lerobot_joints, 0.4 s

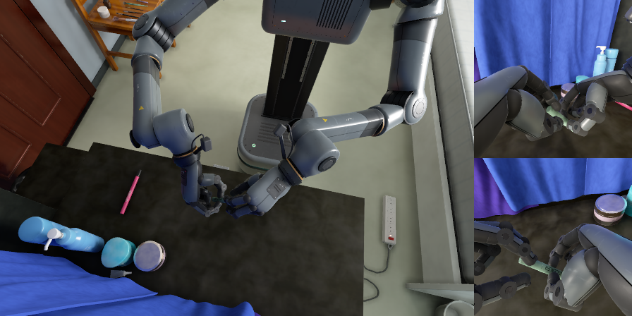R joints 34 54 -30 87 -107 53 -122, 633 -141 825, -1 71 -71, 91 -28 -29, 0, tips 17 34 108, 25 54 110, 6 45 63, -14 43 56. L joints 38 22 -44 98 29 -41 59, 627 -111 869, 7 -69 -72, -94 20 -29, 11, tips 16 -35 123, 25 -59 123, 6 -66 125, -14 -43 57. Torso joints 541. Camera 801 -58 1462, -42 -10 -90, -22 98 0
{"right_j1.pos": 34.0, "right_j2.pos": 54.0, "right_j3.pos": -30.2, "right_j4.pos": 86.8, "right_j5.pos": -107.4, "right_j6.pos": 53.3, "right_j7.pos": -121.6, "right_grip.pos": 0, "right_thumb_x.pos": 16.6, "right_thumb_y.pos": 33.9, "right_thumb_z.pos": 107.7, "right_index_x.pos": 24.6, "right_index_y.pos": 54.4, "right_index_z.pos": 109.6, "right_middle_x.pos": 5.6, "right_middle_y.pos": 45.0, "right_middle_z.pos": 63.1, "right_ring_x.pos": -13.6, "right_ring_y.pos": 43.3, "right_ring_z.pos": 56.0, "left_j1.pos": 37.8, "left_j2.pos": 22.4, "left_j3.pos": -44.0, "left_j4.pos": 98.1, "left_j5.pos": 29.2, "left_j6.pos": -40.8, "left_j7.pos": 59.0, "left_grip.pos": 12, "left_thumb_x.pos": 15.9, "left_thumb_y.pos": -34.6, "left_thumb_z.pos": 123.3, "left_index_x.pos": 24.6, "left_index_y.pos": -58.8, "left_index_z.pos": 123.5, "left_middle_x.pos": 5.6, "left_middle_y.pos": -66.3, "left_middle_z.pos": 124.9, "left_ring_x.pos": -13.5, "left_ring_y.pos": -42.6, "left_ring_z.pos": 57.4, "t1.pos": 541.0}

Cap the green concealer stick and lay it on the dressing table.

{"right_j1.pos": 37.6, "right_j2.pos": 52.8, "right_j3.pos": -32.8, "right_j4.pos": 86.8, "right_j5.pos": -111.9, "right_j6.pos": 55.4, "right_j7.pos": -118.1, "right_grip.pos": 0, "right_thumb_x.pos": 21.0, "right_thumb_y.pos": 42.7, "right_thumb_z.pos": 104.4, "right_index_x.pos": 23.6, "right_index_y.pos": 44.9, "right_index_z.pos": 103.1, "right_middle_x.pos": 5.6, "right_middle_y.pos": 45.0, "right_middle_z.pos": 63.0, "right_ring_x.pos": -13.5, "right_ring_y.pos": 43.4, "right_ring_z.pos": 56.1, "left_j1.pos": 36.6, "left_j2.pos": 28.0, "left_j3.pos": -40.4, "left_j4.pos": 103.8, "left_j5.pos": 32.9, "left_j6.pos": -43.5, "left_j7.pos": 58.8, "left_grip.pos": 37, "left_thumb_x.pos": 17.0, "left_thumb_y.pos": -22.8, "left_thumb_z.pos": 123.3, "left_index_x.pos": 25.7, "left_index_y.pos": -72.5, "left_index_z.pos": 124.7, "left_middle_x.pos": 5.6, "left_middle_y.pos": -75.1, "left_middle_z.pos": 124.6, "left_ring_x.pos": -13.4, "left_ring_y.pos": -40.1, "left_ring_z.pos": 65.6, "t1.pos": 541.0}
